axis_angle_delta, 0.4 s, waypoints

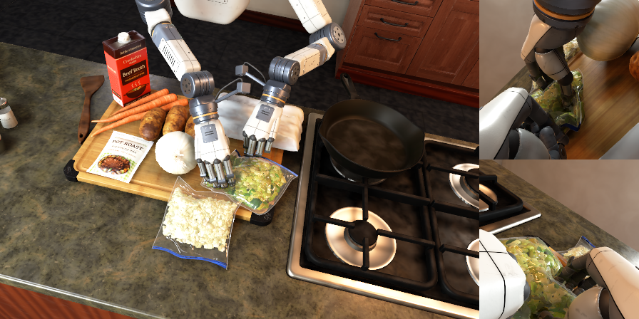R 581 196 36, 4 32 -95, 94 31 14, 34, tips 21 25 123, 21 75 126, 4 72 126, -12 74 122, -27 67 109. L 502 232 37, 16 -3 -99, -97 20 -16, 0, tips 21 -44 81, 17 -52 126, 6 -44 74, -10 -40 66, -22 -39 59. Camera 1151 276 741, -66 -7 -75, -21 97 10

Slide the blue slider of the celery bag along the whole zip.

right position: -0.4 -0.2 -1.0; rotation: -0.61 0.79 0.02 1.2; gripper: 3.1; thumb: -0.6 -0.2 0.1; index: 0.0 -0.5 -0.1; middle: 0.0 -0.4 -0.1; ring: 0.0 -0.2 0.0; little: 0.0 -0.1 0.0
left position: 0.1 0.1 0.0; thumb: 0.0 0.0 0.0; index: -0.1 -0.2 0.1; middle: 0.0 0.0 0.0; ring: 0.0 0.0 0.1; little: 0.0 0.0 0.1
